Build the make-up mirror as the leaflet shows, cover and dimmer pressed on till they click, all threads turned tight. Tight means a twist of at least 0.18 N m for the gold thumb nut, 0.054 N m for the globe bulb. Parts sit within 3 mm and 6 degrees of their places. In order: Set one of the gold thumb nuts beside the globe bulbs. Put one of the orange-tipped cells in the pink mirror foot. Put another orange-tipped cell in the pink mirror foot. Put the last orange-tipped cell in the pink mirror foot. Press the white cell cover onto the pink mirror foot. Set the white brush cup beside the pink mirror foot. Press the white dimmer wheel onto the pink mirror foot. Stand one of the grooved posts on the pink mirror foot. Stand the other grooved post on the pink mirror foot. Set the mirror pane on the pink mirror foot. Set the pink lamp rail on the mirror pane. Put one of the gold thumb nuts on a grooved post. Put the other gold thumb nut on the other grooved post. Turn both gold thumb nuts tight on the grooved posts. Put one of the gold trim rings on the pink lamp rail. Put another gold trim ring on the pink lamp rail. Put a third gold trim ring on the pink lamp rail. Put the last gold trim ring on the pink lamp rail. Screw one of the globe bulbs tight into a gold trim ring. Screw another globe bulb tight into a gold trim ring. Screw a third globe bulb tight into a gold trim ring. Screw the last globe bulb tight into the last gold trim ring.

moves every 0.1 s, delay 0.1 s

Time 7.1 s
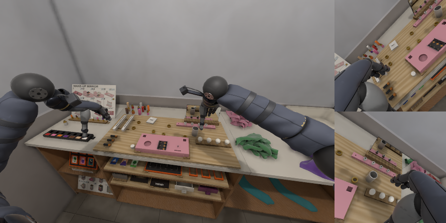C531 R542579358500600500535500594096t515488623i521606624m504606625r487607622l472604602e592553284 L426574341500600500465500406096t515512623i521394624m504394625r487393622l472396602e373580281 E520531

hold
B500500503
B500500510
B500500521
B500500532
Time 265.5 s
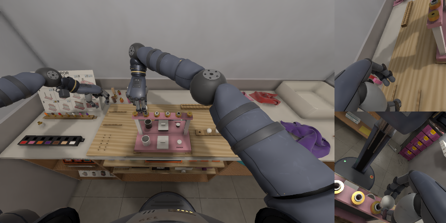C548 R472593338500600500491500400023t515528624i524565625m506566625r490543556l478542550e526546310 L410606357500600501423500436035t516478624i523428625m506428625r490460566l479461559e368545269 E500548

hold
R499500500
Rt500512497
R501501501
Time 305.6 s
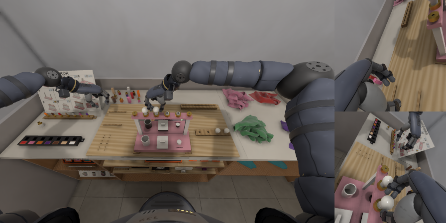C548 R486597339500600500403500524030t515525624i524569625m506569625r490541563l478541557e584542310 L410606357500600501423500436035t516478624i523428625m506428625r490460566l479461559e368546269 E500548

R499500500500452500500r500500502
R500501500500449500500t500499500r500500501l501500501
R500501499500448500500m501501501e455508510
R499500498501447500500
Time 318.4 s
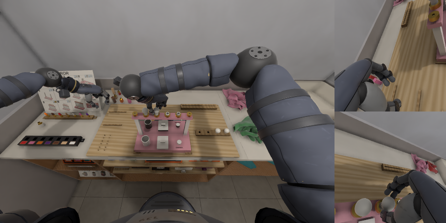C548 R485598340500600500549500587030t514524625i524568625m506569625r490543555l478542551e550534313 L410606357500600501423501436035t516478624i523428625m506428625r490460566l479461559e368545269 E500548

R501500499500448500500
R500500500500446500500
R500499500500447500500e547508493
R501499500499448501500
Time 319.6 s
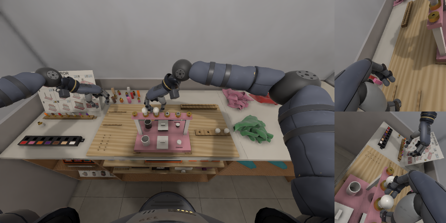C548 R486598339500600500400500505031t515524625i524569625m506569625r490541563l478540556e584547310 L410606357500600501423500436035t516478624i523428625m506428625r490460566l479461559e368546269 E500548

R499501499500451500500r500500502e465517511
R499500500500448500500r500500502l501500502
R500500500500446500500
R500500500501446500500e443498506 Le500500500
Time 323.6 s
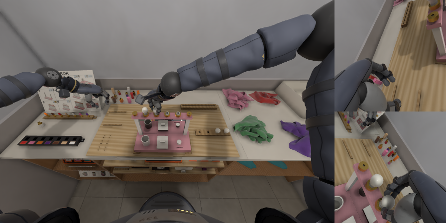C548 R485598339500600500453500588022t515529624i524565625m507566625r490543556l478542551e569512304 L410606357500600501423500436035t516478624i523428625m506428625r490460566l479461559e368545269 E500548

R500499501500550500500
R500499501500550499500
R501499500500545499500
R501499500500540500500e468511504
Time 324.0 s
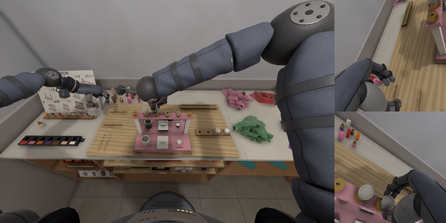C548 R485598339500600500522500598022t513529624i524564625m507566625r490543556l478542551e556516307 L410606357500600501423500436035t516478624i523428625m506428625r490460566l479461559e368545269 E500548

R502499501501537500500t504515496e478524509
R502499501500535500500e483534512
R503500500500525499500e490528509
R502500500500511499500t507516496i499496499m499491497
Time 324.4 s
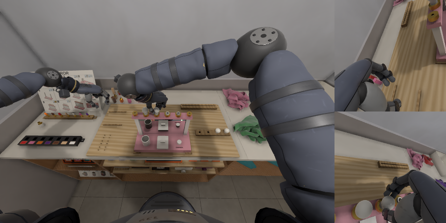C548 R485598339499600500568500574021t511528624i524563625m507566625r490543556l478542551e545525310 L410606357500600501423500436035t516478624i523428625m506428625r490460566l479461559e368545269 E500548

hold
hold
Rt507514496m499493498e502505502
Rt503506498i499498499m500497499
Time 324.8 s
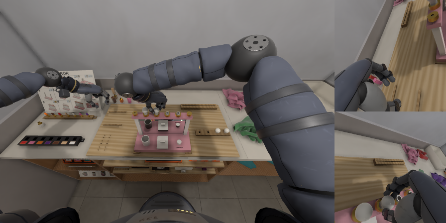C548 R485598340500600500571500570021t512528624i525564625m506565625r490543556l478542551e544528311 L410606357500600501423501436035t516478624i523428625m506428625r490460566l479461559e368545269 E500548

Rt499500500i500501500m500501500e503506502
R501498500t500499500i500502500m500502500e504509503
R501490500t500498500i500503500m500504500e505508503
R505482500500499500500t500497500i500504500m500504500
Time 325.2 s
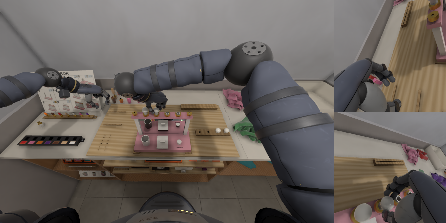C548 R486597340500600500571500570026t511526624i525565625m506567625r490543556l478542551e545531312 L410606357500600501423500436035t516478624i523428625m506428625r490460566l479461559e368545269 E500548

R524482501500492500500t501492500i500508500m500508500r500498502l500499501
R546486502500485500500t503493500i500508500m500506500r500498506l501498505
R561493503500481501500i499505500r500499505l500499504
R566498503500479501500r500500503l501498504
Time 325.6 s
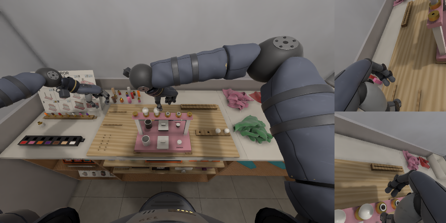C548 R502590341500600501557500582041t514518624i524574625m506575625r490541560l478540555e567528311 L410606357500600501423501436035t516478624i523428625m506428625r490460566l479461559e368545269 E500548

R567502503499478500500t501500500r500500502l501498503
R565504504499478499500r500500502l501499503
R564509504500478499500r500500502
R563517503500477500500r500500502
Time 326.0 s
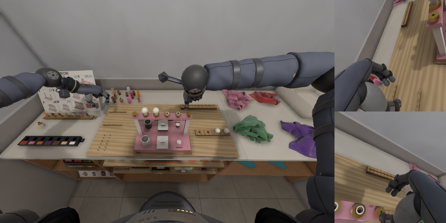C548 R526592342500600500531500595042t514518624i524575625m506575625r490540563l479539558e593531303 L410606357500600501423500436035t516478624i523428625m506428625r490460566l479461559e368545269 E500548

R561527503500476500500i500501500r500500502l500500502e564524448
R557534503500476500500r500500502
R551540503500477500500r500500502
R546546503500478500500
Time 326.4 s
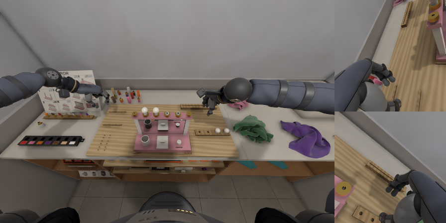C548 R551604343500600500496500600042t514518624i524575625m506575625r490540565l479539560e620541282 L410606357500600501423500436035t516478624i523428625m506428625r490460566l479461559e368545269 E500548

R543549503501478500500
R542550502501478500500
R540550502500479500500e508510483 Le500500500
R536547503500481500500e503506492
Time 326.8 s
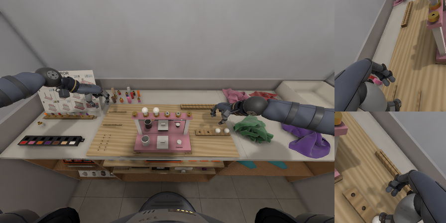C548 R570625344500600500465500594042t514518624i524575625m506575625r490540566l479539560e630551266 L410606357500600501423500436035t516478624i523428625m506428625r490460566l479461559e368545269 E500548

R524536503501487500500e500505500
R512526501501493500500
R504513500
hold
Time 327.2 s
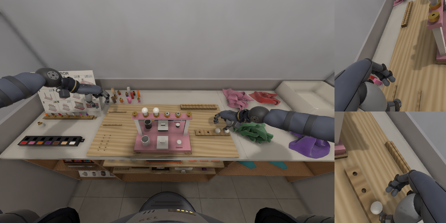C548 R579640344500600500450500587042t514518624i524575625m506575625r490540566l479539560e631554265 L410606357500600501423500436035t516478624i523428625m506428625r490460566l479461559e368545269 E500548

hold
hold
R500500500
R500504499
R500510498
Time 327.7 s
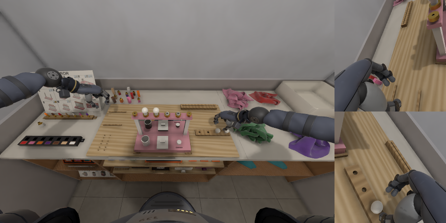C548 R579640345500600500450500587042t514518624i524575625m506575625r490540566l479539560e631554266 L410606357500600501423500436035t516478624i523428625m506428625r490460566l479461559e368545269 E500548

R500517497500501499500
R500522498
R500521499500500500500
R500516499
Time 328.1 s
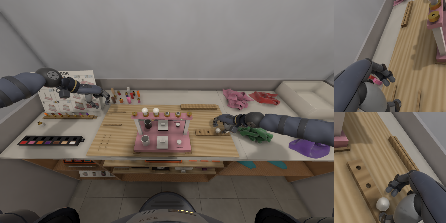C548 R579649344500600500451500587042t514518624i524575625m506575625r490540566l479539560e630557268 L410606357500600501423500436035t516478624i523428625m506428625r490460566l479461559e368545269 E500548

R500509499
R500503500
hold
hold
hold
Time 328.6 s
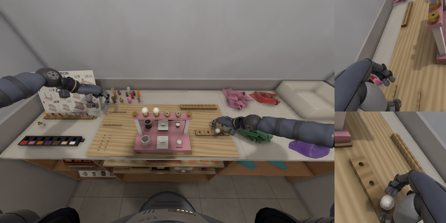C548 R579651344500600500450500587042t514518624i524575625m506575625r490540566l479539560e629558269 L410606357500600501423500436035t516478624i523428625m506428625r490460566l479461559e368545269 E500548

Rt501508500i500493500m500492500
Rt501511500i500489500m500489500
Rt500504500i500496500m500496500
Rt500504499i500499500m500499499r500500499l500501499
Rt500508498i499498499m500497498r500500497l501500497
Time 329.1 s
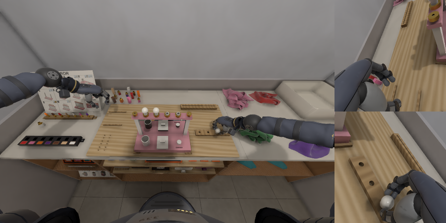C548 R579651344500600500450500587027t515526624i524568625m506568625r490540566l479539560e629558269 L410606357500600501423500436035t516478624i523428625m506428625r490460566l479461559e368545269 E500548

Rt501513497i499495499m500494498l501500497
R500495500t501511498r500500497l501501497
R500485500i500495499r500500497l501501497
R496474500500494500500m499494499
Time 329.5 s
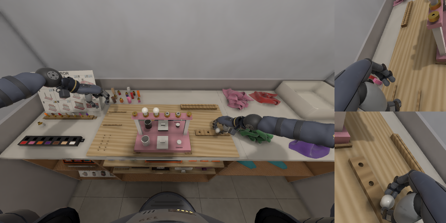C548 R579648344500600500451500587023t516529624i523568625m507567625r490540562l479540556e630557268 L410606357500600500423500436035t516478624i523428625m506428625r490460566l479461559e368545269 E500548

R489465499500484499500i499494499r500500497l500500498
R482460499500476500500i499494499m500493498l500500498
R477456499499468500500t500510497r500501497l500500498
R474453498499463500500
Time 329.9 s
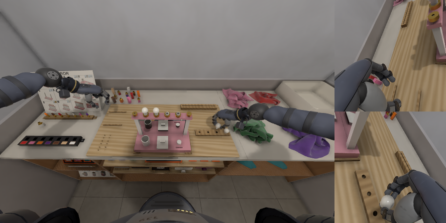C548 R573632343501600500425501567023t516529624i523567625m506566625r490541559l479540553e630552267 L410606357500600501423500436035t516478624i523428625m506428625r490460566l479461559e368545269 E500548

R471449498500459501500t500511497r500501498l500501498
R469447498500456501500
R467447498499454500500e478486536
R466448498499454500500r500501499l500501499e472481540
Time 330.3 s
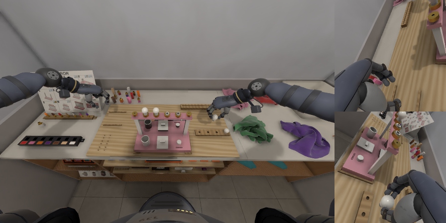C548 R561613342500600501402500518023t515529624i523567625m507566625r490541557l478541551e627550273 L410606357500600501423500436035t516478624i523428625m506428625r490460566l479461559e368545269 E500548

R463453498499454500500
R459460498499454499500
R455468498499455499500
R451475497500455500500e444489544
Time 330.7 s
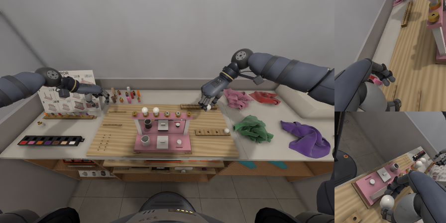C548 R543592341501600500416501445023t515529624i523567625m507566625r490542556l478542551e608542296 L410606357500600501423500436035t516478624i523428625m506428625r490460566l479461559e368545269 E500548

R446484496500455500500e437489540
R442490496500455500500e430494536
R442497496500457500500e426498530
R444501496500460499500e425499522
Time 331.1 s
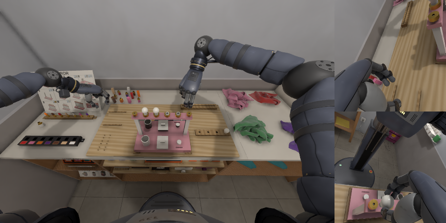C548 R522587340500600500461500408023t515529624i523567625m507566625r490542556l478542551e587540308 L410606357500600501423500436035t516478624i523428625m506428625r490460566l479461559e368545269 E500548

R450505496500465499500e431503514
R458508496500470500500e442505507
R471512497500478500500e458507503
R483514499500487500500e474507501
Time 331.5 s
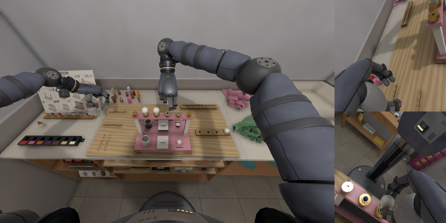C548 R501590339501600500512500401023t515529624i523567625m507566625r490542556l478542551e555541315 L410606357500600501423500436035t516478624i523428625m506428625r490460566l479461559e368545269 E500548

R493511500500494500500
R498505500
hold
hold
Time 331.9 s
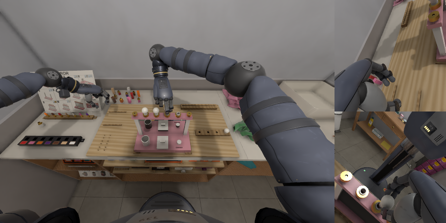C548 R499594339501600500517500402023t515529624i523567625m507566625r490542556l478542551e551543315 L410606357500600501423500436035t516478624i523428625m506428625r490460566l479461559e368545269 E500548

R500502501
R501504501
R501504501
R501504500
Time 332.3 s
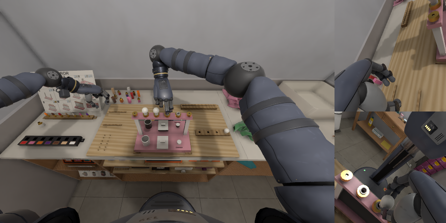C548 R499595339501600500517500401023t515529624i523567625m507566625r490542556l478542551e551543315 L410606357500600501423500436035t516478624i523428625m506428625r490460566l479461559e368545269 E500548

R500504500
R500504500
hold
hold
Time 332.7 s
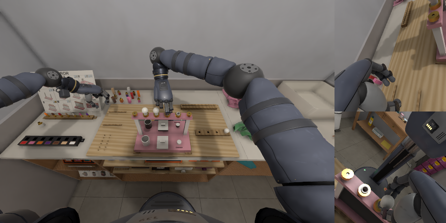C548 R499596339501600500517500401023t515528624i523567625m507566625r490542556l478542551e551545315 L410606357500600501423500436035t516478624i523428625m506428625r490460566l479461559e368545269 E500548

hold
R500501499501515500500t500513497m499493498r499501500
R500501500501532501500t501514496e526501501
R501501500500544501500
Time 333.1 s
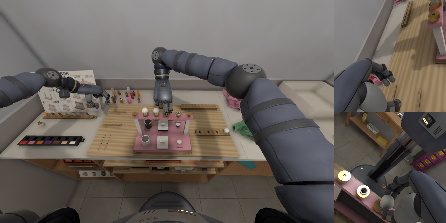C548 R499596339501600501502501400023t515529624i524567625m506566625r490543556l478542551e553545315 L410606357500600501423501436035t516478624i523428625m506428625r490460566l479461559e368545269 E500548

R501501500500550501500t500514496e547498496
R500501500500553501500
R500501500500553500500e552495488
R500501500500553500500e548489485
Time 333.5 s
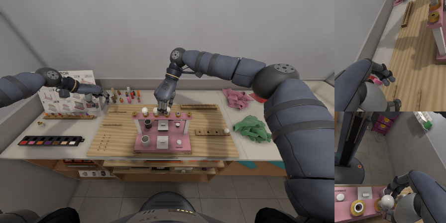C548 R499597339501600500435501424023t516529624i524567625m506566625r490543556l478542551e571544314 L410606357500600501423500436035t516478624i523428625m506428625r490460566l479461559e368545269 E500548

R499502500501553501500
R499502500501552501500e535476481
R500501500500550501500
R499501501500544501500e509460484
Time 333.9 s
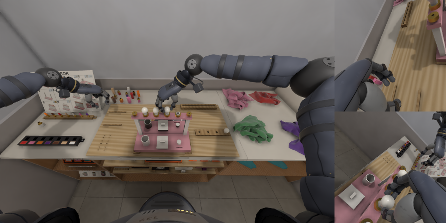C548 R499596339501600500400501491023t515529624i524566625m506566625r490543556l478542551e589537307 L410606357500600501423500436035t516478624i523428625m506428625r490460566l479461559e368545269 E500548

R499501501500537501500
R499502501500534500500e477442484
R499502501500529500500
R499501501500523500500
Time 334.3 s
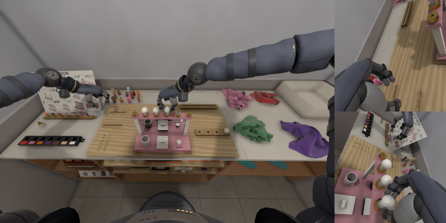C548 R499597339500600500412500548023t515529624i523566625m506566625r490543556l478542551e584511298 L410606357500600501423500436035t516478624i523428625m506428625r490460566l479461559e368545269 E500548

R499501501500518500500e456455483
R499502502500517499500e447456480
R500501501500517499500e450466481
R500502500500517499500e472483489
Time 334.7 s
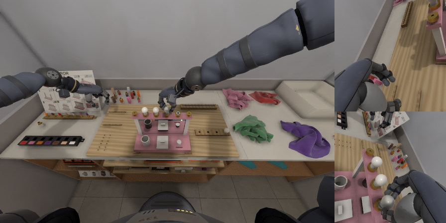C548 R499597339499600500426500567022t515529624i523566625m506566625r490543556l478542551e570498292 L410606357500600501423500436035t516478624i523428625m506428625r490460566l479461559e368545269 E500548

R500502501500521499500
R500502502500532500500
R500502503501544500500e505519518
R500502502501551500500e500529526
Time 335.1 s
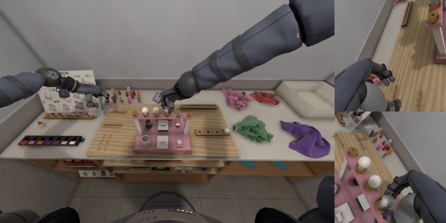C548 R499597339499600500456500590022t515529624i524567625m506566625r490543556l478542551e565495291 L410606357500600501423500436035t516478624i523428625m506428625r490460566l479461559e368545269 E500548

R500502502500553500500e493536531
R500502502500554500500i499494498m500493497e486542533
R501502501500553499500e478541528
R501502501499545499500
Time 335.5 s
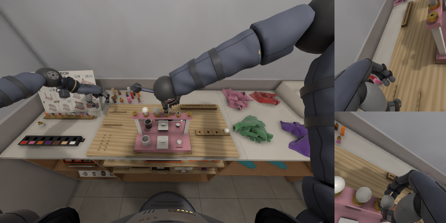C548 R499597339498600501531499595022t515529624i523566625m506566625r490543556l478542551e564509302 L410606357500600501423501436035t516478624i523428625m506428625r490460566l479461559e368545269 E500548

R501501500499535499500
R501501499500521499500
R501501500
hold
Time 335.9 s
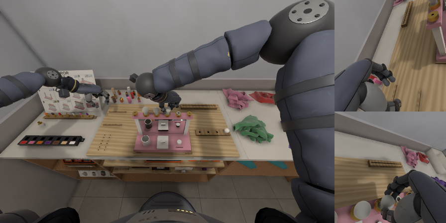C548 R499597339500600501568499574022t515528624i523566625m506565624r490543556l478542551e554515307 L410606357500600501423501436035t516478624i523428625m506428625r490460566l479461559e368545269 E500548

R501501500499500500500
Rt500511498i500496500m500496499
Rt500504500i500499500m500499500
Rt500499500i500501500m500501500
R501501500499499500500t500498500i500502500m500502500
R501501501500496500500
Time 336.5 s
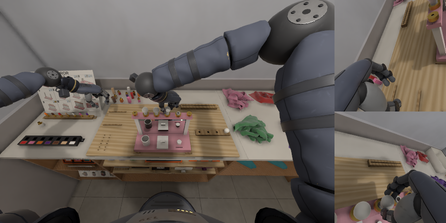C548 R499597339499600501568500574024t515527624i524567625m506566625r490543556l478542551e554515307 L410606357500600501423500436035t516478624i523428625m506428625r490460566l479461559e368545269 E500548

R500500501500483500500
R500499500500469499500i500499500
R501499499500458500500t500501499e535496495
R501500500500451500500
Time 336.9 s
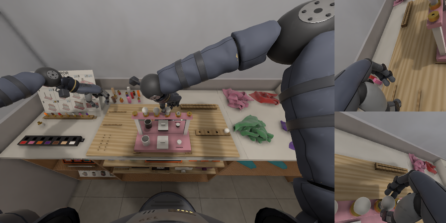C548 R499597339500600500541500591027t515525624i524567625m506567625r490543556l478542551e564515306 L410606357500600501423501436035t516478624i523428625m506428625r490460566l479461559e368545269 E500548

R501500500500447500500e549504492
R501500500500448500500t500501500
R500499500501452500500t500501500e542509491
R500499500500456501500e530503490
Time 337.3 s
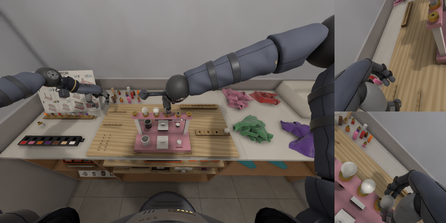C548 R499597339500600500476500597027t515526624i524567625m506567625r490543556l478542551e579516303 L410606357500600501423500436035t516478624i523428625m506428625r490460566l479461559e368545269 E500548

R500499500500460501500
R500499501500465500500
R500499501500468500500
R499499501500469501500e516533506
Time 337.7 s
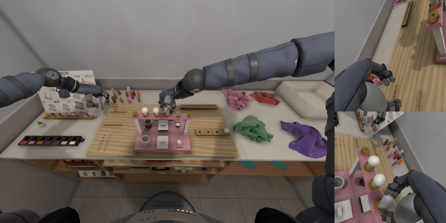C548 R499597339500600500426500567027t515526624i524567625m506567625r490543556l478542551e589519300 L410606357500600501423500436035t516478624i523428625m506428625r490460566l479461559e368545269 E500548

R499500501500467501500e518552510
R501501501500465500500e513560511
R501500501501463500500e501559512
R500500501501457500500
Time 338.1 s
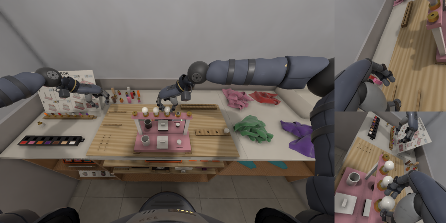C548 R499597339500600500403500525027t515525624i524567625m506567625r490543556l478542551e595537304 L410606357500600501423500436035t516478624i523428625m506428625r490460566l479461559e368545269 E500548

R499500500500450499500
R499500499500447500500i499499499
R499500499501446500500
R500500500501446500500
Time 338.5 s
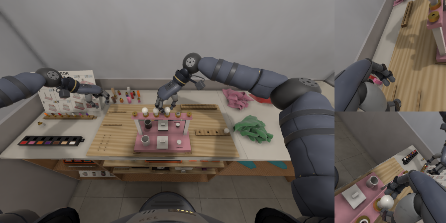C548 R499597339500600500409500458026t515526624i524567625m506567625r490543556l478542551e586553310 L410606357500600501423500436035t516478624i523428625m506428625r490460566l479461559e368545269 E500548

R500499500501447499500i500499500e448493512 Le500500500
R500500499501447499500
R500499500501448499500e451489505
R500500500501455499500e459482502
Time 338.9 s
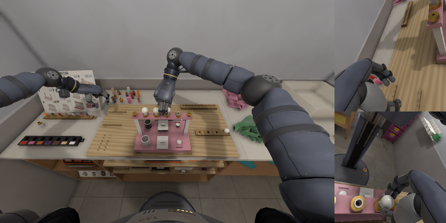C548 R499597339498600500465500406026t515526624i523567625m506567625r490543556l478542551e565552315 L410606357500600501423500436035t516478624i523428625m506428625r490460566l479461559e368545269 E500548

R501499500501465498500e469476499
R501499500501480498500
hold
hold
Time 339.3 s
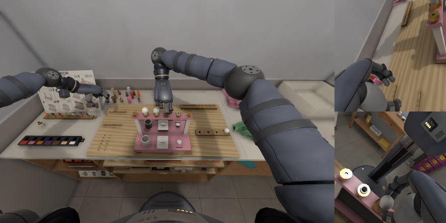C548 R499596339499600500516500401027t515526624i523567625m506567625r490543556l478542551e552546315 L410606357500600501423500436035t516478624i523428625m506428625r490460566l479461559e368545269 E500548

Ri501499500
R501500500t500499501i501502501m501497501r501497510l501497509
R501500500t500498501
R502500501i500502500m500496500
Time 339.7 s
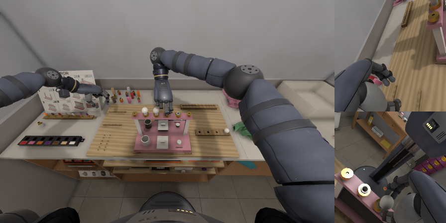C548 R499597339500600500517500401027t515525624i524567625m506567625r490542559l478540553e552546315 L410606357500600501423500436035t516478624i523428625m506428625r490460566l479461559e368545269 E500548

Rt501504499i499498499m500499499
R502500501500501500500t501509498i499496499m500498498r500501498l500501498
R501500500500502500500r500500497l501500497
R501500500500505500500t500505499m500496499l501500497
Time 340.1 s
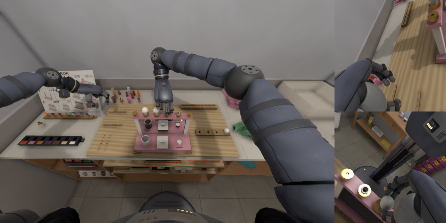C548 R499597339500600500516500401025t515526624i523567625m506566625r491540565l479539559e552546316 L410606357500600501423500436035t516478624i523428625m506428625r490460566l479461559e368545269 E500548

R501500500500517500500t501506499i500497500m500495499r499500497l501500498e514498499
R501500500500530501500t501508498m500494498l500500498
R501500500500542501500t501510498i500496499m499494498r500500497l500500498
R501500500500550500500t502511497m499493497r500500497l500500498e547500495
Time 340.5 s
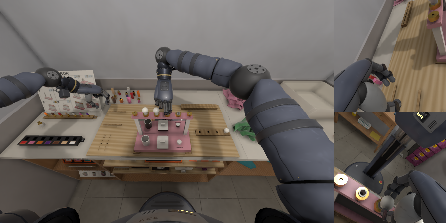C548 R499597339500600501484500401023t515527624i524565625m507566625r490540561l479539555e562546315 L410606357500600501423501436035t516478624i523428625m506428625r490460566l479461559e368545269 E500548

R501500500500554500500t502512497i499495499m500492497l500501498
R501500499500555501500t502513497m500492497r500501497l500501498e552492488
R500500499500555501500t502512497i499494498
R500500499500554501500r500501498l500501499e544482481
